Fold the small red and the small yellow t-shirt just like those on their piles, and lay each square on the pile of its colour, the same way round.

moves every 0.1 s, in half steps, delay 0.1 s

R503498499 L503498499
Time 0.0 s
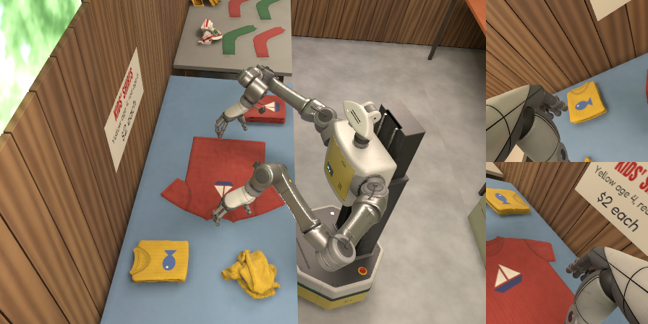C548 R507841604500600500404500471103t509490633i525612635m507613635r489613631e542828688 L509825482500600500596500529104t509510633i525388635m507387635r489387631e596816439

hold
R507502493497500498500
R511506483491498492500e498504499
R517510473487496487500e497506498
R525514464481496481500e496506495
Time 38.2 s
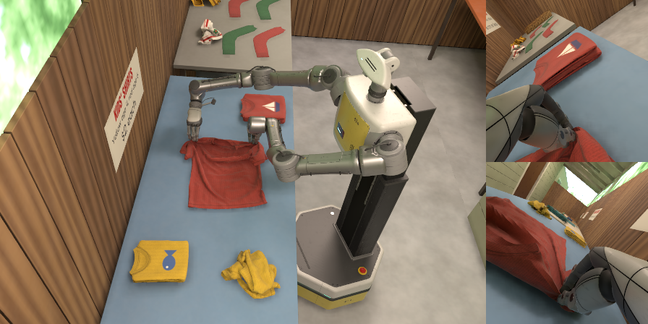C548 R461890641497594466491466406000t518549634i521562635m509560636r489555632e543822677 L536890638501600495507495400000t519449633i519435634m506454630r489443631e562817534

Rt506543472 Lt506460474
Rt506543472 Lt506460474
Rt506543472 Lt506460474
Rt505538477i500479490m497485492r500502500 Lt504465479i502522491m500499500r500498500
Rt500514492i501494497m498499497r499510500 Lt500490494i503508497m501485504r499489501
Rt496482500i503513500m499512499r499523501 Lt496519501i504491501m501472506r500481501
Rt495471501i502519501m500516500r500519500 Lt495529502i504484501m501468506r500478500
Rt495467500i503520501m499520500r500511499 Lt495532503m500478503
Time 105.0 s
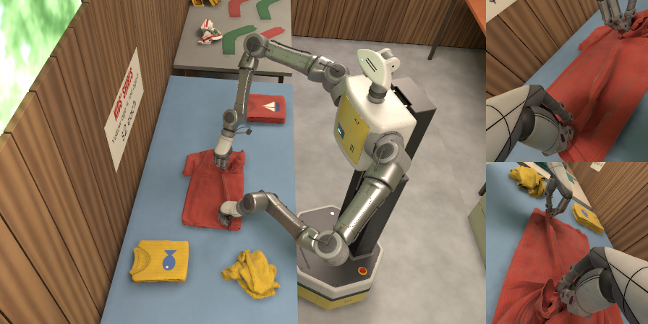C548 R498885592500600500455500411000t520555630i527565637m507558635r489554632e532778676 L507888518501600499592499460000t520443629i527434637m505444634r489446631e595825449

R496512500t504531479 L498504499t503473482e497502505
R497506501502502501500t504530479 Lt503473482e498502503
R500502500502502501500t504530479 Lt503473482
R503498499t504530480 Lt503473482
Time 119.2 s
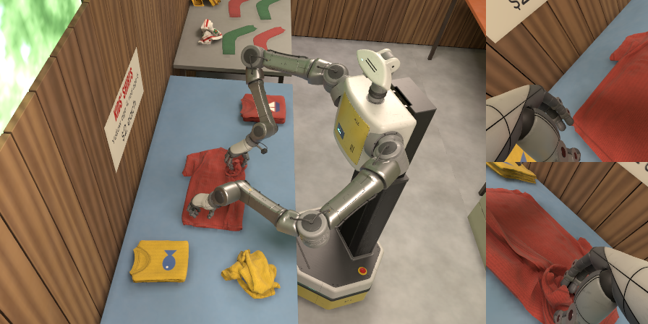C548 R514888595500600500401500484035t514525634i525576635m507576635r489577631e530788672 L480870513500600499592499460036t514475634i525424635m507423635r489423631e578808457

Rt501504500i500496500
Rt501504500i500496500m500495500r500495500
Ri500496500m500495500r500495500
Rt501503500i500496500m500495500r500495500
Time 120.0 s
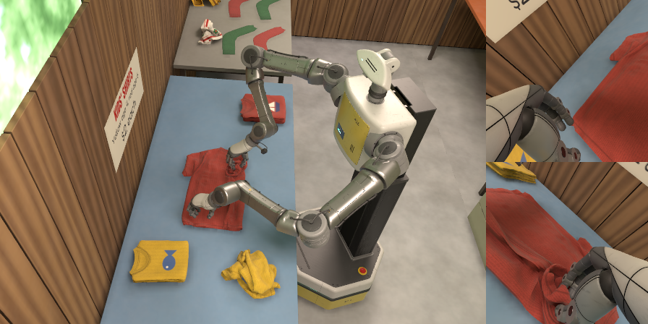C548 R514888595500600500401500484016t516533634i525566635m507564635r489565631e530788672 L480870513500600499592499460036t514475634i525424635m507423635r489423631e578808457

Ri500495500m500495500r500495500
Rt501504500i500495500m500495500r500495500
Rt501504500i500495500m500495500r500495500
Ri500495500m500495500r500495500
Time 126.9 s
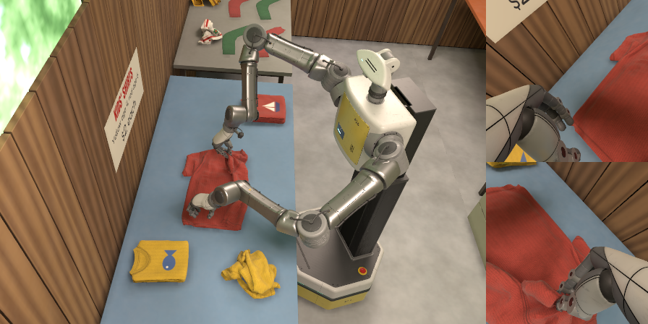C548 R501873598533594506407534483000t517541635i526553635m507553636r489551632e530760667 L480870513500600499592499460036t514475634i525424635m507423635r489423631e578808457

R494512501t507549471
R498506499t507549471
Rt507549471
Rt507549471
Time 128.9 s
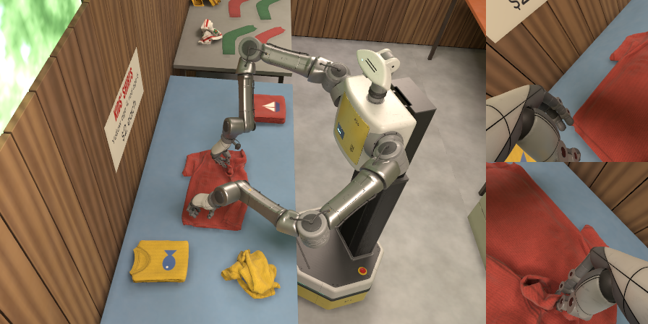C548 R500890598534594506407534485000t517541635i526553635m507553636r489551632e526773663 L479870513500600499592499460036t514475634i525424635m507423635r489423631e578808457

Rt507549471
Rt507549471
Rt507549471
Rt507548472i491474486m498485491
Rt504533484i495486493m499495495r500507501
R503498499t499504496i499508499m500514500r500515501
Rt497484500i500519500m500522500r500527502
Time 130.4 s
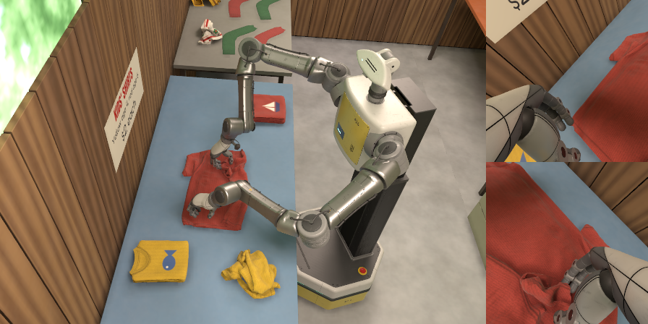C548 R498890598534594506407534485036t514524634i525577635m507577635r489577631e526773663 L481870513500600499592499460036t514475634i525424635m507423635r489423631e579809456

R468490501499500509500 L527498522
R467484503497500512500 L533498526
R471478505497500512500e503496507 L534498529
R482480505499502509500e499492497 L527498524
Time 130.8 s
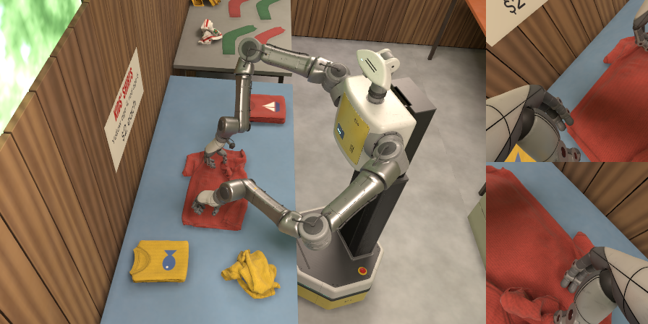C548 R490887599527596504405528485036t514524634i525577635m507577635r489577631e526773664 L486870518500600499592500460036t514475634i525424635m507423635r489423631e580811455

R493484503e499494497 L524500518500498500500
R498482503500502504500e502496504 L526502519
R497478505498502506500 L532502525
R493474507500502507500 L539502532501498498500
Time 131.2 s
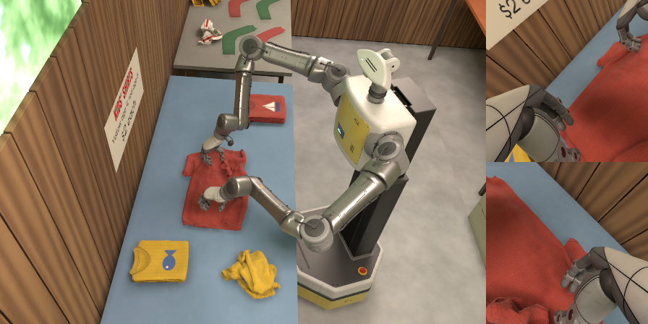C548 R487884600523597504404523486036t514524634i525577635m507577635r489577631e527771666 L491870523500600499592500461036t514475634i525424635m507423635r489423631e582813455

R488472507500502507500 L545504538501496498500
R481470507499502509500 L546506539500496500500
R479474508499502509500 L545508538500496500500
R474478507499502509500 L545512538500494500500e504522509
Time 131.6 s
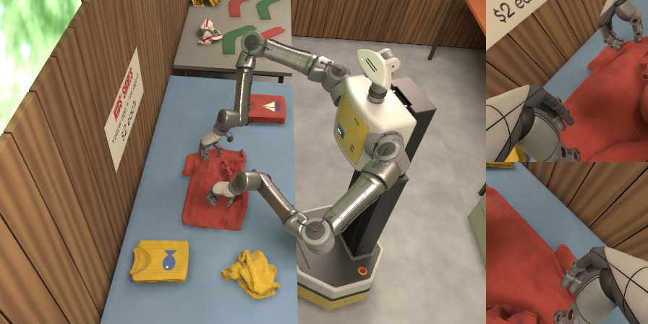C548 R483878601517598503402518487036t514524634i525577635m507577635r489577631e529769669 L501871531500600499593500464036t514475634i525424635m507423635r489423631e584819456

R470480507499500509500 L545512538500494500500
R466486505499500509500 L546512536500494500500
R465490503499500509500 L546514536500494500500
R458494502498500511500e493508488 L542516534500494500500
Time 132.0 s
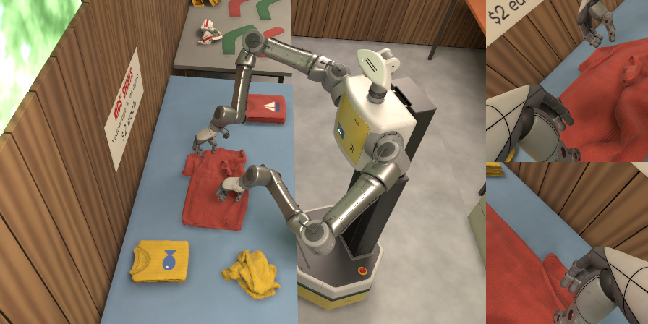C548 R476875603511599502401511488036t514524634i525577635m507577635r489577631e529769669 L510874540500600499595500469036t514475634i525424635m507423635r489423631e585825458

R450496501498500511500 L541520533500494500500
R447498502499500509500 L536520530500494500500
R448498503499500509500 L532520525501494498500
R454496501499500509500 L526518519500494500500
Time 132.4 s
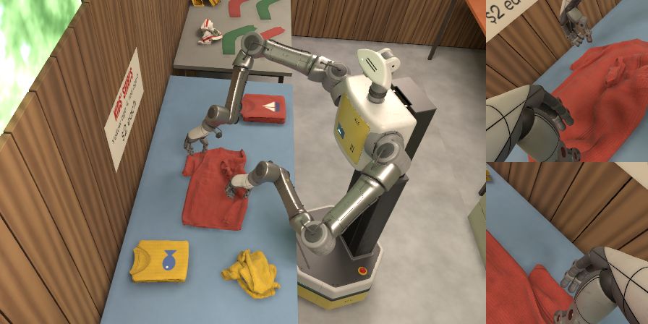C548 R464874603505600501401505487036t514524634i525577635m507577635r489577631e528771667 L518879547500600499596500473036t514475634i525424635m507423635r489423631e586832463

R463496502500502507500 L519516515500494500500
R473498502498502506500 L514510511500496500500
R481498500500500504500 L510506506
L506502502
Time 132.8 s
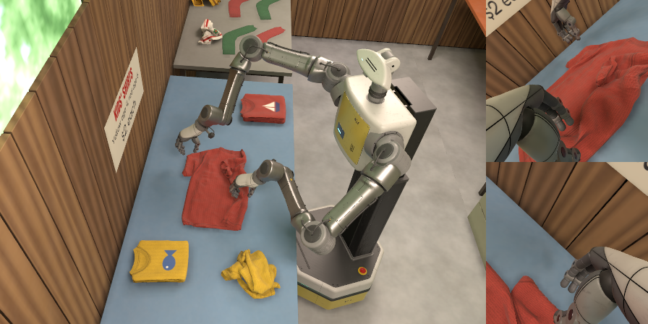C548 R456874604501600500401501488036t514524634i525577635m507577635r489577631e527773666 L521882550500600499597500477036t514475634i525424635m507423635r489423631e587835465

R499496497
hold
hold
L508510503500498500500t500498500i500501501m500502500r500502500
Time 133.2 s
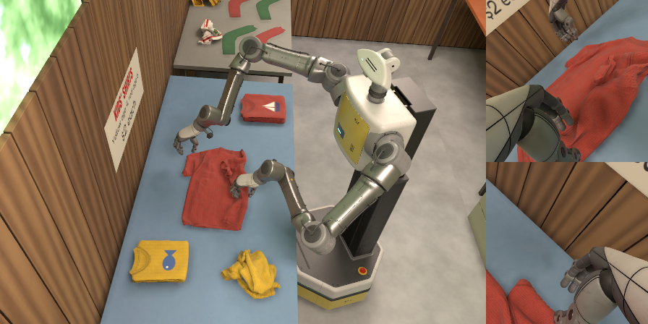C548 R455874604500600500401500488036t514524634i525577635m507577635r489577631e527774665 L522882550500600499597500477036t514475634i525424635m507423635r489423631e587835465

L513522506500494500500t500495499i499501500e505514508
L511528505500494500500t501486497i499506499m500504499
L508528503500494500500t500497500i500503500m500501500
R503498499 L504528500500492500500t499503500i500500501
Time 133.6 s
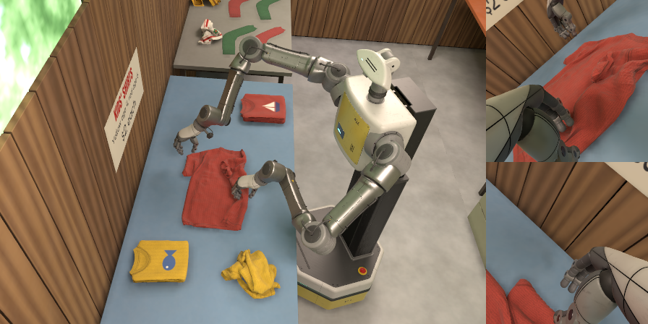C548 R455874604500600500401500488036t514524634i525577635m507577635r489577631e527774665 L523887551500600499598500480024t516467633i524427635m507426635r489424631e589839467

L501526498500490500500t499507501
L494516498i500499500
L486504500
L478500500
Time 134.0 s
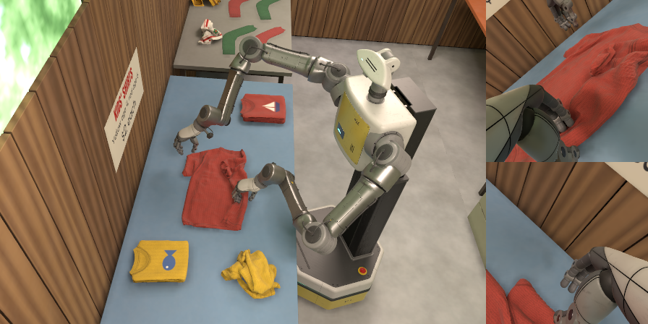C548 R455874604500600500401500488036t514524634i525577635m507577635r489577631e527774665 L522892551501600499599499485030t515473634i525426636m507426635r489425631e590841469

L478498500i500499500
L478498500
L478498500
L478498500
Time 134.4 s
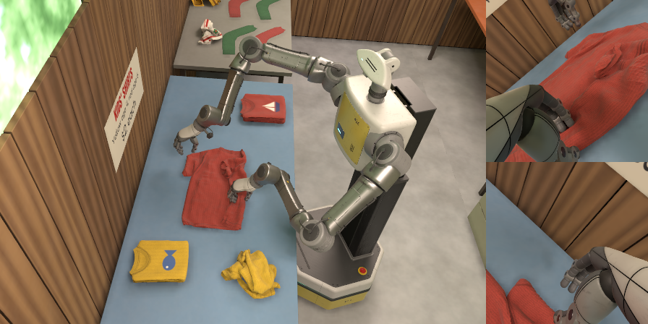C548 R455874604500600500401500488036t514524634i525577635m507577635r489577631e527774665 L518892552501600499599499485031t515473634i525426635m507426635r489425631e588841471

L478498500e486490507
L479498499i500499500e486490507
L479498499e487492509
L478498500e489494510
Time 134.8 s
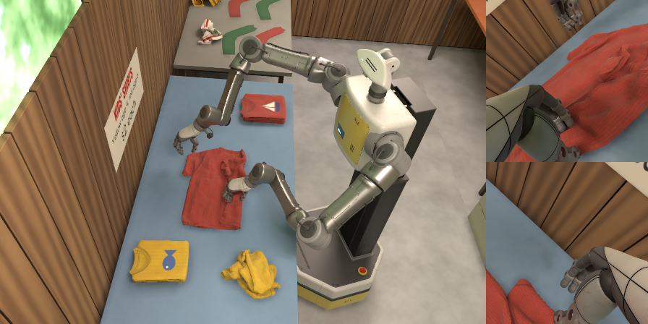C548 R455875604500600500401500488036t514524634i525577635m507577635r489577631e527774665 L513892552501600499599499485031t515473634i525426635m507426635r489425631e585839473

L480498502m500499500e488494511
L480498502e488494511
L481498500e489494510
L488498500i501499500
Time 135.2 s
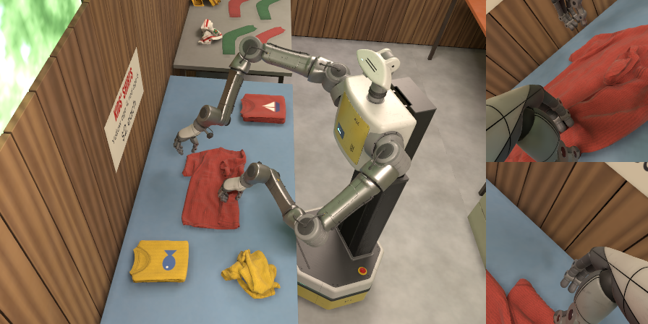C548 R455874604500600500401500488036t514524634i525577635m507577635r489577631e527774665 L507892552501600499599499485031t515473634i525426635m507425635r489425631e582837475

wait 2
Li500499500
Li499500500
hold
L501502498
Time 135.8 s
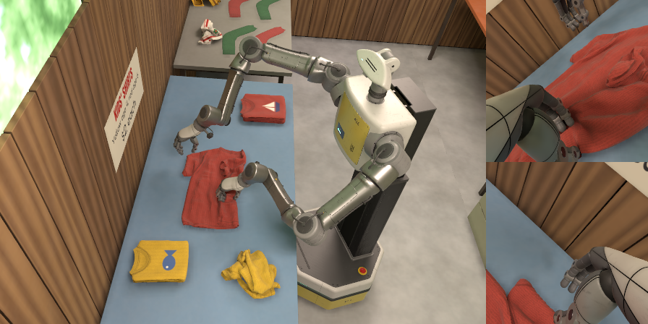C548 R455874604500600500401500488036t514524634i525577635m507577635r489577631e527774665 L506892552500600499599499485031t515473634i525425635m507425635r489425631e582837475

L504506498
L511506498
L517504496
L521504497500498500500m500501500
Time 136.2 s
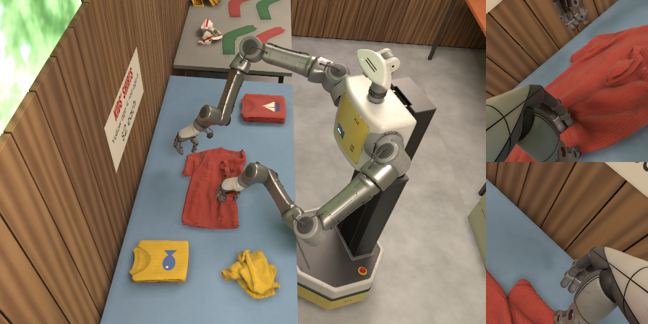C548 R455874604500600500401500488036t514524634i525577635m507577635r489577631e527774665 L506893552500600499599500485032t515473634i525425635m507425635r489425631e582838475

L523502498i500501500
L523502498t500496500i500502500r500503500
L521502497t501491498i500506499m500502499r500505500
L520502498t501486497i499509498m500504499
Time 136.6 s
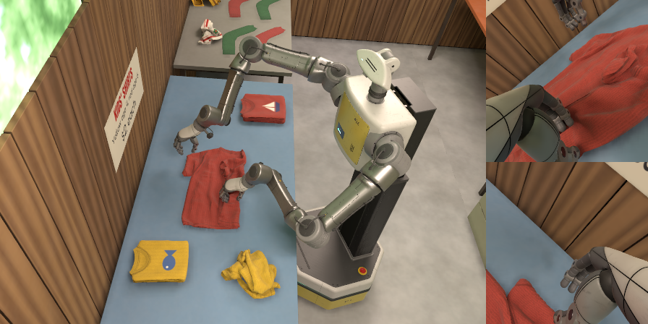C548 R455875604500600500401500488036t514524634i525577635m507577635r489577631e527774665 L510893552499600499599500486030t515471634i525425635m507425635r489426631e585839473

L522502500t500491498i500506499r500504500
L523502498t499498500i500502500m500502500
L521500497t499503501r500502500
L521500497t499504502r500502500
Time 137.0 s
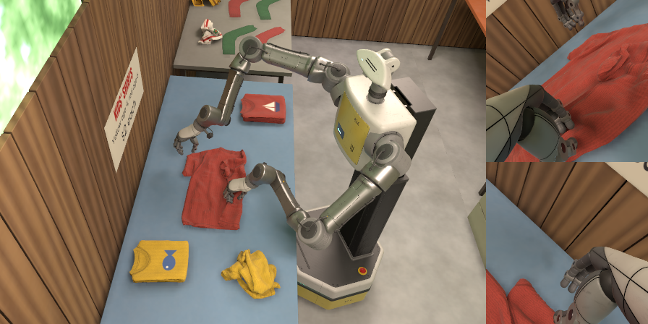C548 R455875604500600500401500488036t514524634i525577635m507577635r489577631e527774665 L514893552500600499599500486016t517461632i524431634m507428634r489430631e586840472

L520502498t499504501m500501501
L513502499t499503501i500499500r500502500
hold
hold
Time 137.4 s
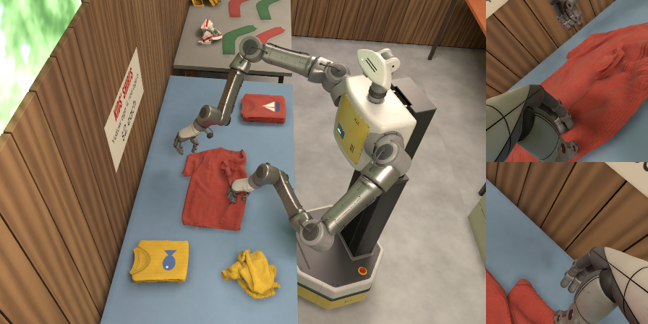C548 R455874604500600500401500488036t514524634i525577635m507577635r489577631e527774665 L517893552500600499599500486021t516466634i525429635m507428635r489433631e588841471

Lt500501500
Rt500501500m500499500r500499500 L506498499t500502500
L506490499
R503498499t500502500i500498500m500498500r500498500 L503476499
R503498502500502500500t500507499i500497500 L501462498
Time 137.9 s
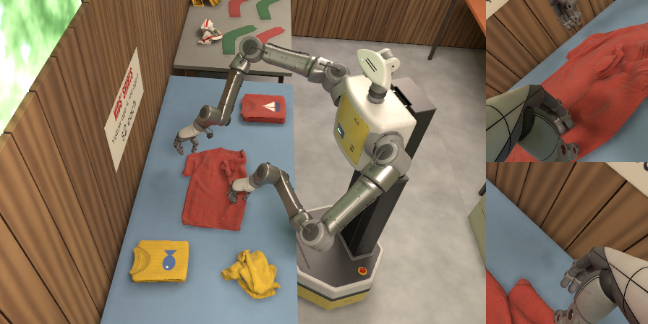C548 R455875604500600500401500488035t514525634i525576635m507576635r489577631e527774665 L517891552500600499599500486023t516468634i525429635m507429635r489433631e588841471

R502500504500504500500t500501500i500500501 L493456496t499505501i500496501m500497500r500492500
R504504505500506500500i500500501e495506490 L480456487501500498500m500496500r500491500
R503506507500506500500e497504493 L465462480501498498500t499504500m500497500
R503506507499506502500i500499499e497508493 L455474474500496500500e479470496
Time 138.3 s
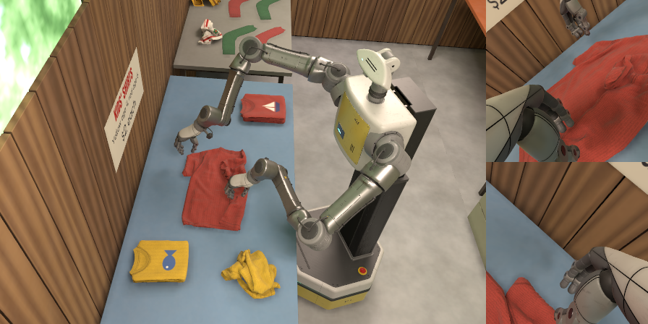C548 R455876605500600500400500492032t515527634i525575636m507575635r489575631e527774665 L513882549501600500599499487031t515473634i525425636m507426635r489425631e584835469

R503506507500506500500e498510496 L447482471500496500500e481472497
R503504507500506500500e496510495 L447486471502496501500e483476501
R503504507 L447488471501496503500
R502504504502504501500 L448490469499496502500
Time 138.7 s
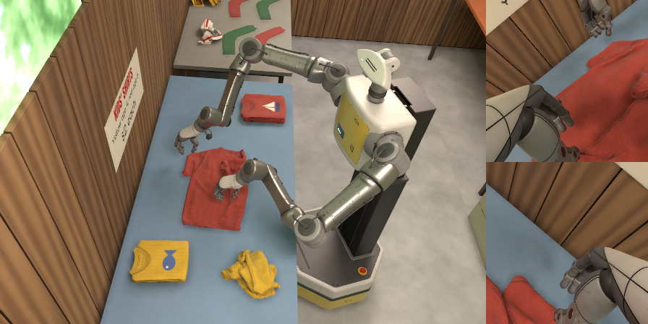C548 R455877607500600500400500495032t515527634i525575635m507575635r489575631e527775666 L500879543501600500599499490031t515473634i525425636m507425635r489424631e580830469

R502504504500504500500 L447490471500496500500
R502504504500504500500 L447492471500496500500
R502504504500504500500 L448494469499496502500
R502504504500504500500 L447494471501496503500
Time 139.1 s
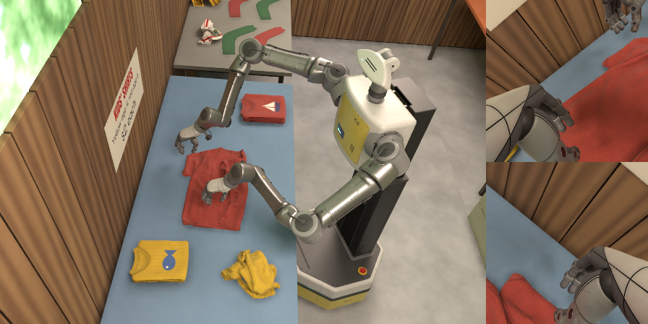C548 R455879608500600500400500498032t515527634i525575635m507575635r489575631e527776665 L490878538501600500600499492031t515473634i525425636m507425635r489424631e577827471

R502504504500504500500 L448496469e480480513
R502506504 L448494469
R503506502502504501500 L448498469499498502500
R503506502 L449506472
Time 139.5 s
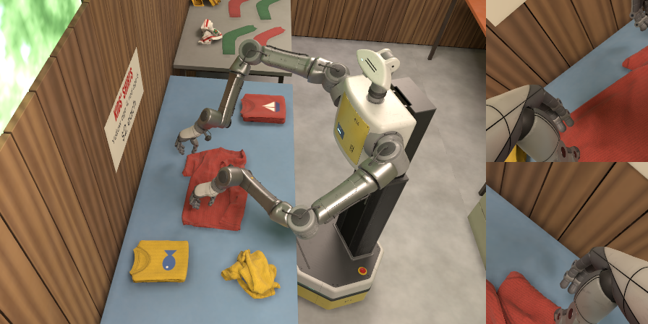C548 R455881609500600500400500502032t515527634i525575635m507575635r489575631e527778665 L476878530501600500600499494031t515473634i525425636m507425635r489424631e572822474

R503508502500504500500 L449514472
R502510501 L453522473
R503508499500502500500 L460526474
R504506500500502500500 L466526478
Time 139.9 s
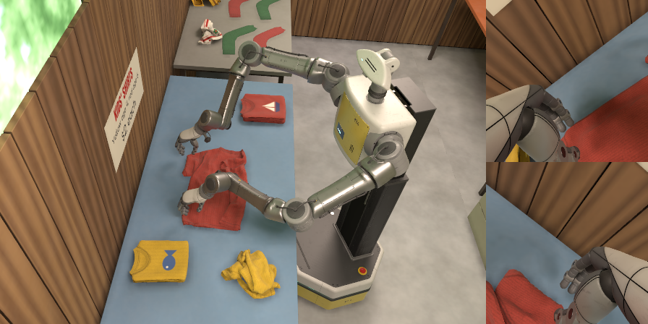C548 R455883609500600500400500504032t515527634i525575635m507575635r489575631e527779665 L466882525501600500600499494031t515473634i525425636m507425635r489424631e569821479

R504506500 L475520484
R503504499500502500500 L481516488
L490510494
R503498499
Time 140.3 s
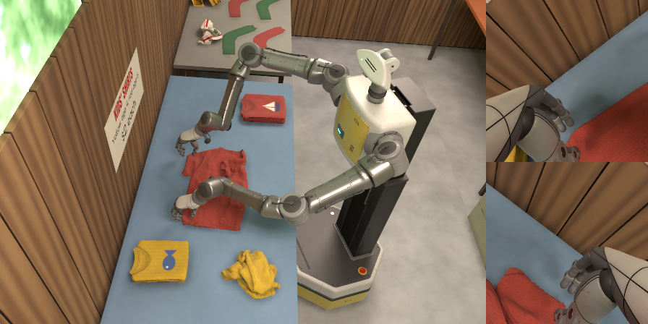C548 R455884610500600500400500505032t515527634i525575635m507575635r489575631e526781665 L460886522501600500600499494031t515473634i525425636m507425635r489424631e567821486

L503498499
hold
hold
R502506501 L501504498
R502514501 L502510497
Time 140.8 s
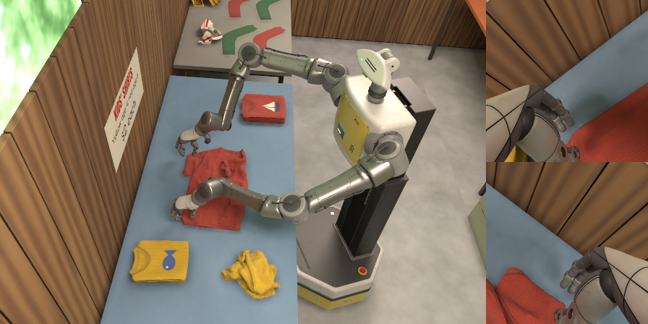C548 R455885610500600500400500505032t515527634i525575635m507575635r489575631e526781665 L459887522501600500600499494031t515473634i525425636m507425635r489424631e566821487

R503516499 L502514497
R504516500 L499512497
R504516500e496514488 L499512497
R502514501 L502512497
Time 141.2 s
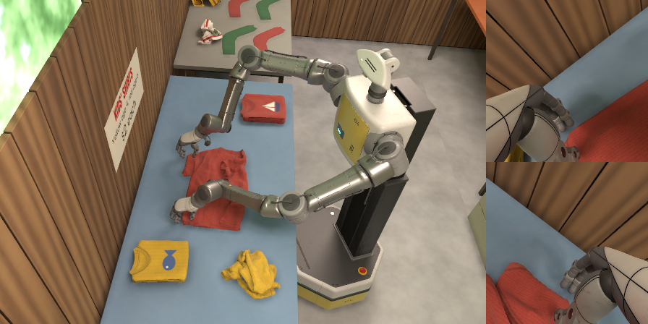C548 R455889610500600500400500505032t515527634i525575635m507575635r489575631e526784664 L459890521501600500600499494031t515473634i525425636m507425635r489424631e566822490

R502514501 L502512497
R503516499 L502510497
R503510499 L501506498
hold
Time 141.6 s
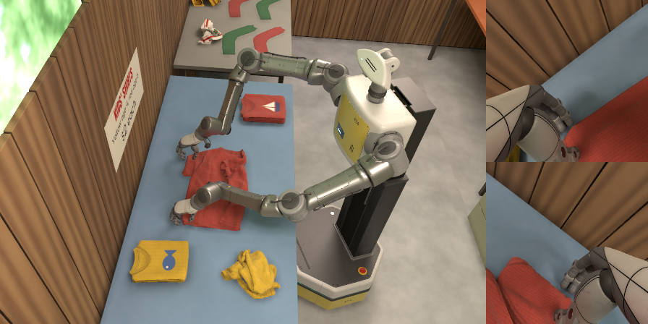C548 R455893610500600500400500505032t515527634i525575635m507575635r489575631e526787663 L458893521501600500600499494032t515473634i525425636m507425635r489424631e566823492

hold
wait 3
L506496499
hold
L506498499
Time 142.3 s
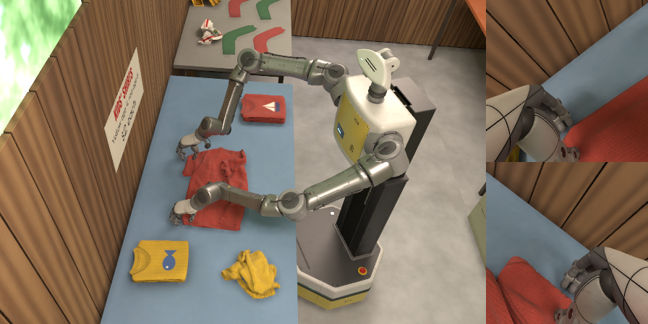C548 R455893610500600500400500505032t515527634i525575635m507575635r489575631e526787663 L458893521501600499600499494032t515473634i525425636m507425635r489424631e566823491

hold
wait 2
R503498499 L504500498
R503500499 L504502498
L504502500t500500501
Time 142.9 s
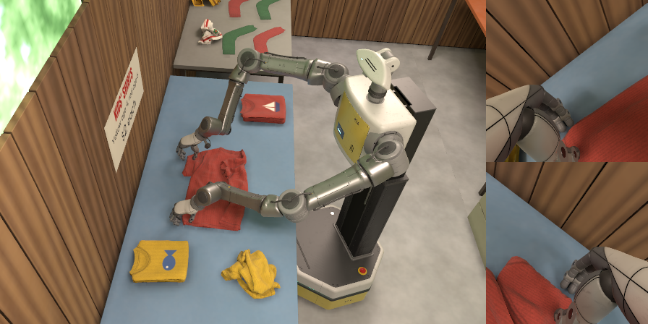C548 R455893610500600500400500505032t515527634i525575635m507575635r489575631e526787663 L458893521501600500600499494031t515473634i525425636m507425635r489424631e566823491

L506504499
R503500499
R503502499t500502500m500498500r500499500 Lt500499500i500503500m500502500r500502500
R504502498t500501500i500501500m500499500r500496500 L506504499t500496499i500503499m500501500r500505500
R506500499t501510498i499496499m500497499r500495500 L508502498t501488497i500507498m500503499r500507500
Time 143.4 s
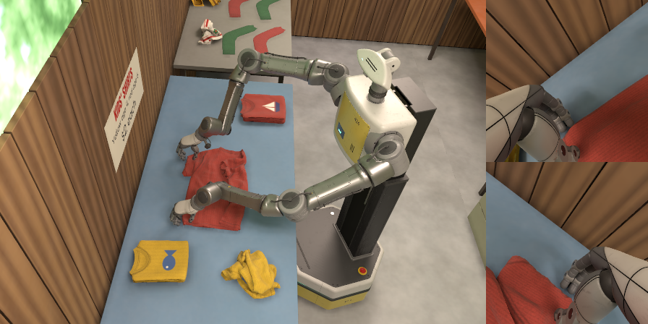C548 R455893610500600500400500505030t515528634i525575635m507574635r489574631e526787663 L459893521501600499600499494028t515472634i524427635m507427635r489426631e566823492

R508500498t500501500i500500501m500499500r500499500 L510502499t500497500i500503500m500502500r500502500
R508500498t500503500i500497500m500495500r500498500 L510502499t500494499i500503500r500503500
R507500500t500501501i501498501r500496500 L508502498t502480493i499511497m500507498r500503500
R510500499i500495500m500495500 L510502499t504464483i498522492m499513496r500504500
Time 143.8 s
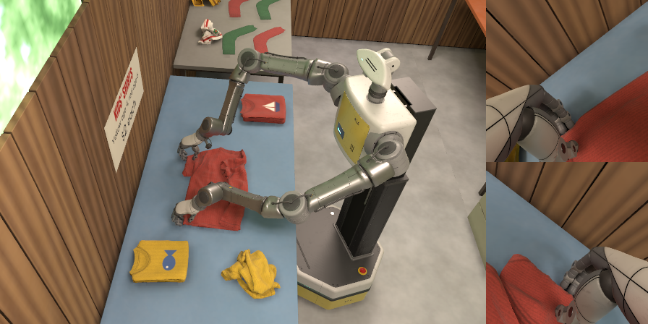C548 R456893610500600500400500505022t516533634i525572635m507570635r489570631e526787664 L460894521501600499600499494014t517462632i524433634m507430635r489431632e567824490

R510500499t500502501i500496500m500495500r500496500 L510502499t505463480i498522491m499513495r500503500
R510500499t500502501i500495500m500495500r500496500 L510498499t503472484i498519492m500510496r500504500
R510502499t500502501i500495500m500495500r500496500 L510500499t503473485i496520491m500506498r500504500
R510502499t500503500i500495500m500495500r500496500 L510502499t503473485i495521491m500506498r500504500
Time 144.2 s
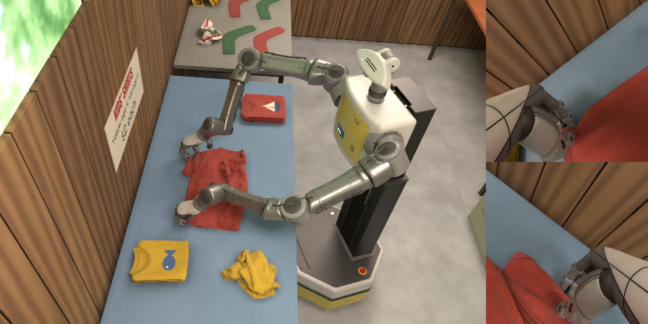C548 R457893610500600500400500505012t516538634i525567635m507565635r489566631e527787665 L461894521500600500600500494000t519450628i527437633m506439631r489435632e568825488

R511502498t500503500i500494500m500495500r500495500 L508504498t503473485i495522491m500508498r500503500
Rt500503500i500495500m500495500 L509504496t503473484i498524490r500503500
R507500497i500494500m500495500r500495500 Lt503473483i498525489m500509497
Rt500502501i500494500m500494500r500495500 Lt503472483i497526489r500503500
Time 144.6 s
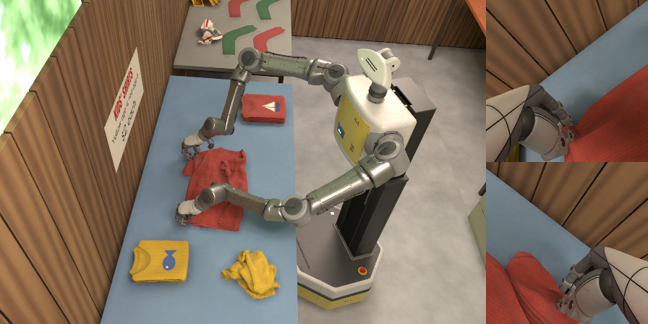C548 R459893610500600500400500505002t517542634i525562636m507560636r489560631e527787665 L462894521500600500600500494000t519448629i527438634m507440633r489439632e569825487

Rt500503500i500493499m500494499r500495500 Lt503472483m499510496
Rt501504500i500492499m500493499r500495500 Lt503471483m499510496r500502500
Ri499492498r500495500 Lt503471482i494525489m499511496r500502500
Rt502519493i497488495m499492496 Lt503470481m500511495
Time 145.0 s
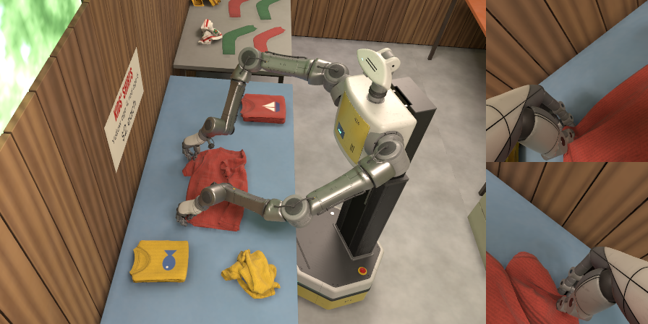C548 R459893610500600500400500505000t517542635i526557637m507557637r489554631e527787665 L462894521500600500600500494000t519448629i526438635m506441634r489442632e569826487

Rt505537482i494479490m498487492 Lt504470481i494526488r500502500
Rt507549471i492472485m498483490 Lt504469481m500511495
Rt507547471 Lt504469481r500502500
R503498499t507546472 L505504496t504468480i494526487
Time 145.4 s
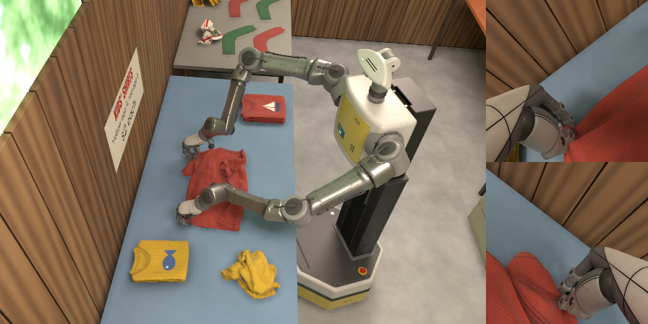C548 R459893610500600500400500505000t517544635i526557637m505555636r489551631e527787665 L462893521500600500600500494000t519448630i526439635m506441634r489444632e569825487

R503492499t507545472 L505500496t504468480m500512494
R503484499t507545473 L506494494t504468480i494527487
R503476499t507545473 L506486494t504468480
R507468500t507545473 L508478495t504468480
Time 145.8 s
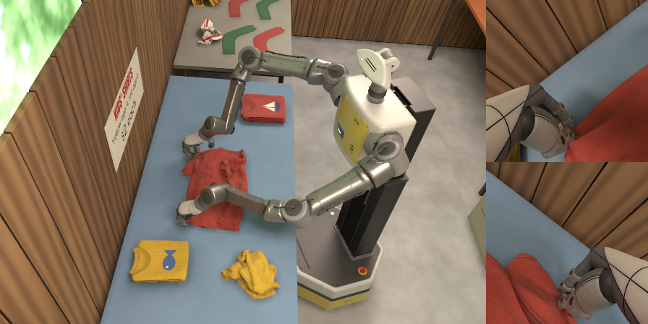C548 R459891610500600500400500505000t518545634i526557637m506555636r489551631e527785666 L463892520501600500600499494000t519448630i526438636m507441634r489445632e569825485

R510464499499500502500t507545472 L508474495t504468479r499501500
R514464500501500503500t507545472 L509478496502500501500t504468479i494528486
R518466502501500503500t507545472 L511482498t504468479
R522468500500500504500t507545472 L512484496501500503500t504468479
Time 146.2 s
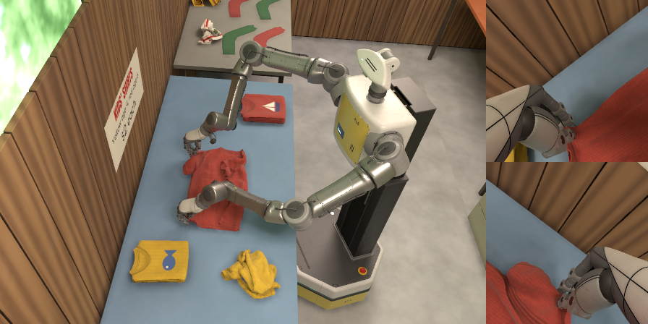C548 R461884610499600500400499505000t518545634i526557637m506555636r489551631e528782669 L464888520500600500600500494000t519448630i526438636m507441634r488446632e570824482

R524470499501500506500t507545472e505482508 L512484496t504468479
R528474497501500506500t507545472 L515486498501500503500t504468479
R532476499501500506500t507545472 L517488496501500506500t504468479
R533478500501500506500t507545472 L517490496t504468479
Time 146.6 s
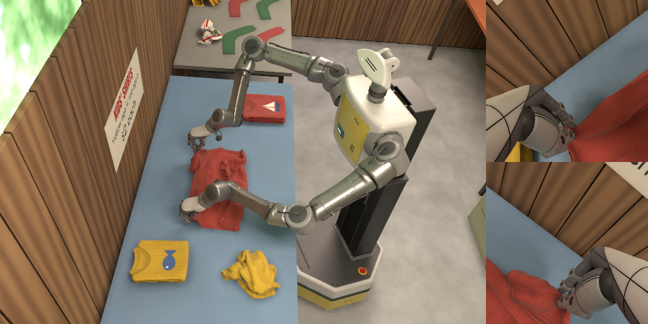C548 R467877610494600501400494505000t518545634i526557637m506555636r489551631e531777674 L466885519497600500600503495000t519448630i526438636m507441634r488446632e573825477

R534482498500500504500t507545472 L520490498501500503500t504468479
R534484498498500506500t507545472 L521490497500500504500t504468479
R537486498500500507500t507545472 L521492497500500504500t504468479
R534490498501500506500t507545472 L520492498501500503500t504468479
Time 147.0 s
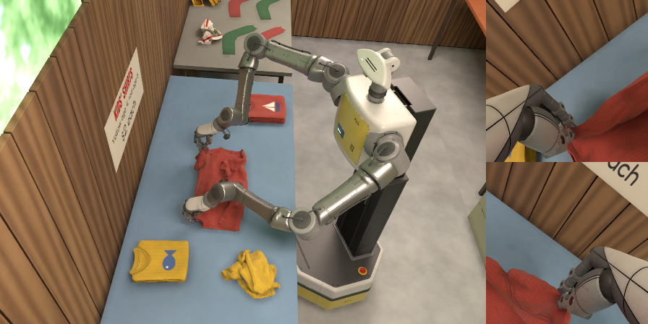C548 R474874610489599500401489505000t518545634i526557637m506555636r489551631e533777678 L470884519494600500600506495000t519448630i526438636m507441634r488446632e576827473

R530492498501500506500t507545472e500496500 L518494497501500503500t504468479
R524494496t507545472e498496496 L514496497501500503500t504468479
R517496496501500503500t507545472 L511498498t504468479
R511498498t507545472 Lt504468479
